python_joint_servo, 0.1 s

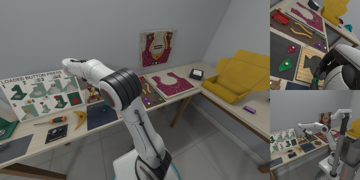R joints -23 21 84 -74 129 87, 557 81 103, -2 -3 -100, -35 -94 3, 3, tips 24 49 154, 26 83 156, 9 64 89, -14 61 79, -31 60 72. Torso joints 340. Base. Camera 16 119 595, 67 -34 -66, -45 -89 0
arm.servo_j([-0.395, 0.369, 1.458, -1.293, 2.251, 1.520])
arm.gripper.move(0.003)
arm.move_thumb(0.024, 0.049, 0.154)
arm.move_index(0.026, 0.083, 0.156)
arm.move_middle(0.009, 0.064, 0.089)
arm.move_ring(-0.014, 0.061, 0.079)
arm.move_little(-0.031, 0.060, 0.072)
torso.move(0.340)
base.move(0.000, 0.000, 0.000)

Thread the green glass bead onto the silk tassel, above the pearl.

arm.servo_j([-0.422, 0.311, 1.508, -1.287, 2.084, 1.431])
arm.gripper.move(0.000)
arm.move_thumb(0.026, 0.060, 0.150)
arm.move_index(0.027, 0.073, 0.151)
arm.move_middle(0.009, 0.063, 0.089)
arm.move_ring(-0.014, 0.062, 0.079)
arm.move_little(-0.030, 0.059, 0.072)
